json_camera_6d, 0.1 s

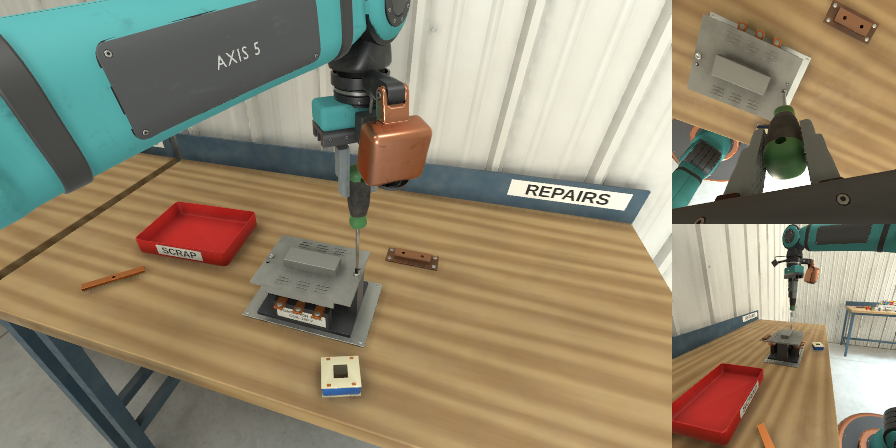R 31 -56 500, 2 80 59, 95 -20 25, 31. Base. Camera 515, -2 -81 -59
{"arm": {"position": [0.031, -0.056, 0.500], "rotation": [-0.318, -0.558, 0.767, 0.948, -0.203, 0.245], "gripper": 0.031}, "base": [0.000, 0.000, 0.000]}

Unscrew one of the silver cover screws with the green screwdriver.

{"arm": {"position": [0.030, -0.055, 0.499], "rotation": [-0.777, -0.364, 0.513, 0.629, -0.469, 0.620], "gripper": 0.023}, "base": [0.000, 0.000, 0.000]}
